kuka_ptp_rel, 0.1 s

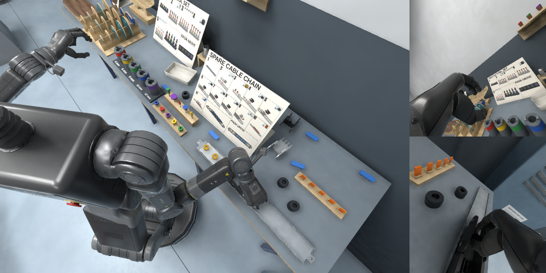R joints -10 -2 60 125 -31 -105 64, 46 -547 33, -3 -2 -100, -70 -71 4, 8, tips 16 31 124, 17 63 125, 7 45 62, -10 43 56, -22 42 51. L joints 26 57 -23 138 17 -53 50, 468 200 330, 68 -19 -71, -68 18 -71, 41, tips 15 -19 124, 24 -75 125, 6 -74 125, -10 -40 66, -22 -39 59. Torso joints 397. Base. Camera -117 -401 817, 45 11 -88, 17 -99 -3

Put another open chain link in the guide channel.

R: PTP_REL {A1 -0.55, A2 0.15, A3 -0.45, A4 -0.47, A5 0.44, A6 0.20, A7 0.92}
R: GRIP(0.0)
L: PTP_REL {A1 -0.21, A2 -0.03, A3 0.00, A4 -0.03, A5 -0.19, A6 0.13, A7 0.03}
L: GRIP(41.0)
SET_torso({t1 1.0})
